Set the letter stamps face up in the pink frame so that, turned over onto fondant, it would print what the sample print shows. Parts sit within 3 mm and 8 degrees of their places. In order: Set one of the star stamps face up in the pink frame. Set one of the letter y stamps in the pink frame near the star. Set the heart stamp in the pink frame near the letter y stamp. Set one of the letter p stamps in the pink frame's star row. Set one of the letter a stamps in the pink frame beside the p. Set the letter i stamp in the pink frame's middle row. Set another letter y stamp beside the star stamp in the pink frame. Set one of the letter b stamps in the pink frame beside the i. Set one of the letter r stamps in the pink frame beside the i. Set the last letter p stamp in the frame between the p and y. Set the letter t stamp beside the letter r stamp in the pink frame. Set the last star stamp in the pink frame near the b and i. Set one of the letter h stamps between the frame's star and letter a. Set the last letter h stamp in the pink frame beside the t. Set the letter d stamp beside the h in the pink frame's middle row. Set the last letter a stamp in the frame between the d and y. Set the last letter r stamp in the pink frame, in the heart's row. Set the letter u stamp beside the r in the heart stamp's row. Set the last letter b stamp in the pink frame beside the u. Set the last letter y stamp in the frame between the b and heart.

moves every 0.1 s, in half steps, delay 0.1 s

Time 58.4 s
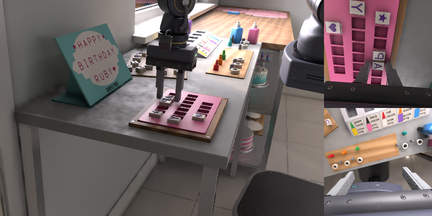C523 R576520584500600500548500588110e650439597 L503580445500600500405500531035e549461464

L490460537500512500500
L481462559500518500500
L475470578500526500500
L471480592500530500500
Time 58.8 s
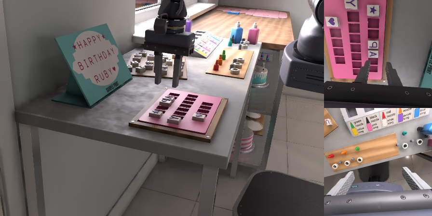C523 R576520584500600500548500588110e650439597 L500572455500600500409500541035e553456469

L467488601500534500500e489504531
L466494603500534500500
L466496603501534502500
L466498603501534502500
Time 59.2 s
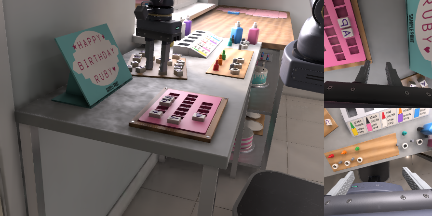C523 R576520584500600500548500588110e650439597 L492570476500600500421500562035e550458476

L467498601500534500500
L466498603500534500500
L466500603500534500500
L466504603501534502500
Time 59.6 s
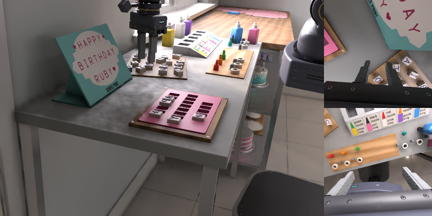C523 R576520584500600500548500588110e650439597 L485570497500600500439500579035e544463486

L470512594501530502500
L473518586500528500500
L478522566500522500500
L486526546501516502500
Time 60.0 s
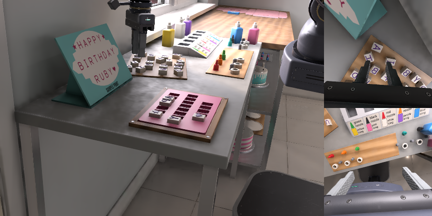C523 R576521585500600500548500588110e650439597 L478573516500600499457501591035e539471495

L492522524501508502500
hold
hold
L502498499
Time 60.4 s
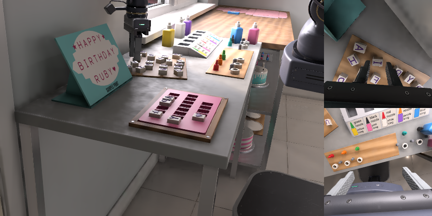C523 R576521585500600500548500588110e650439597 L477577521500600500462500593035e537474497

hold
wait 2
L501498497
hold
hold
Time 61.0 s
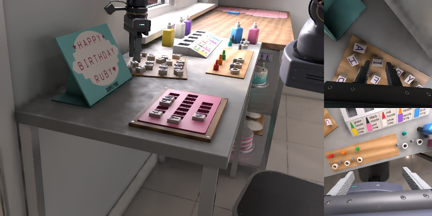C523 R576520585500600500548500588110e650439597 L476577521500600500462500593035e537474497

hold
L502510499
L502520499500502500500
L504520498
L503512501
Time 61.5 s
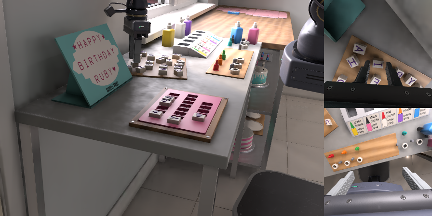C523 R576521585500600500548500588110e650439597 L476579521500600500463500593035e536476497

L503508501
hold
L502500499
hold
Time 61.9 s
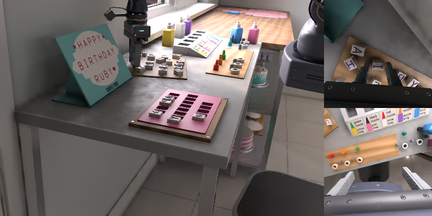C523 R576520585500600500548500588110e650439597 L477581521500600500463500593035e536477497

hold
L502498499500500500481
hold
hold
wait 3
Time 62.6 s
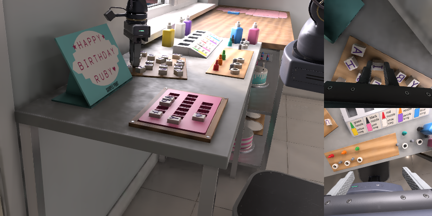C523 R576520585500600500548500588110e650439597 L477581521500600500463500593025e536477497

L503494501
L503486501
L502474499
L502468499
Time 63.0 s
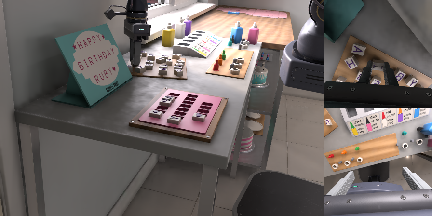C523 R576521585500600500548500588110e650439597 L477579521500600500463500593025e537475497

L504464495500498500500
L510464485500494500500
L519466467500488500500
L530470446500482500500
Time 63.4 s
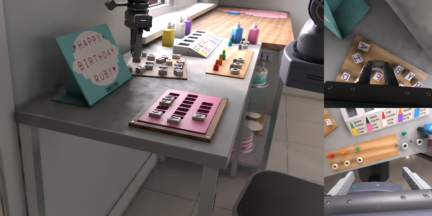C523 R576521585500600500548500588110e650439597 L478572519500600500460500592025e539472496

L543476428500474500500
L551482412500468500500
L556490405500466500500
L557494402499466498500
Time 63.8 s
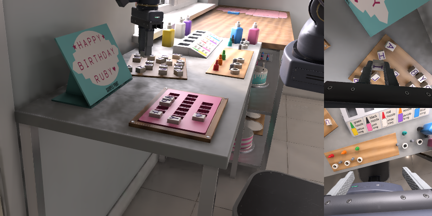C523 R576520585500600500548500588110e650439597 L488568500499600500440500580025e548460485

L555498406499466498500
L555498406500466500500
L557498402500466500500
L556498405500468500500
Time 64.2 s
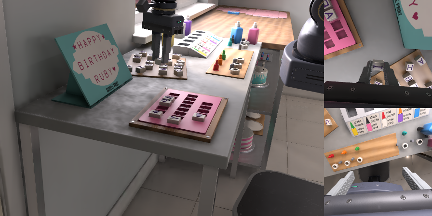C523 R576520585500600500548500588110e650439597 L500568480500600500422500563025e555453476

L555502406500468500500
L555506406500466500500
L554510409499466498500
L549516420499472498500
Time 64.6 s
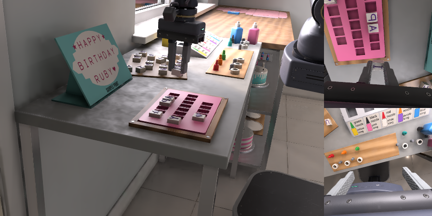C523 R576520584500600500548500588110e650439597 L511569460500600500409500542025e561450468

L537524438500478500500
L525528458498486501500
L516524478498492501500
L507514492
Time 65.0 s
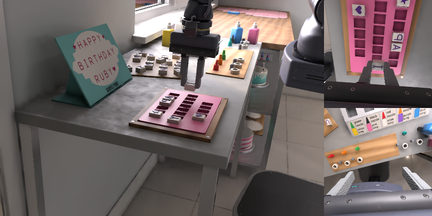C523 R576520584500600500548500588110e650439597 L517575451500600500405500531025e559452465

L502504499
hold
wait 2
L503510501
L503520501
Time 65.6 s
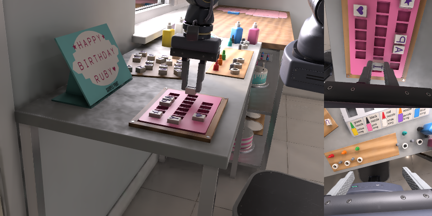C523 R576520584500600500548500588110e650439597 L517576451500600500405500531025e558453465

L503520501
L501512502
L503508501
L503508501
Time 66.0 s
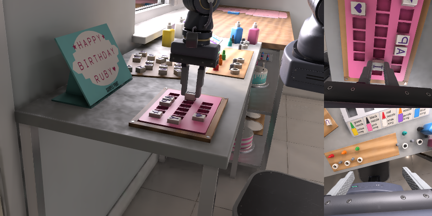C523 R576520584500600500548500588110e650439597 L517580451500600500405500531025e556455465

L503508501
L500506500
hold
hold
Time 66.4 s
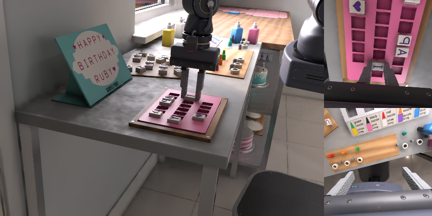C523 R576520584500600500548500588110e650439597 L517581451500600500405500531025e555456465

hold
L503500501500500500510
hold
hold
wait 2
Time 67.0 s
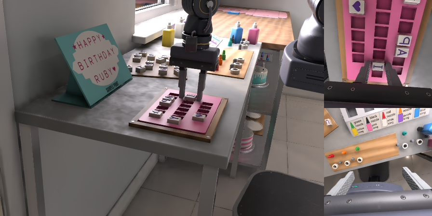C523 R576521584500600500548500588110e650439597 L517582451500600500405500531035e555456465

hold
L502492499
L502480499
L501468506500502500500
L503462519500506500500
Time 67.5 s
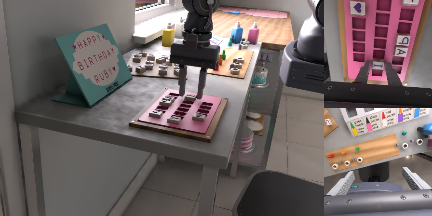C523 R576520584500600500548500588110e650439597 L517578451500600500405500532035e557454465

L502462539500512500500
L501464563500520500500
L502470587500528500500
L502478603500534500500
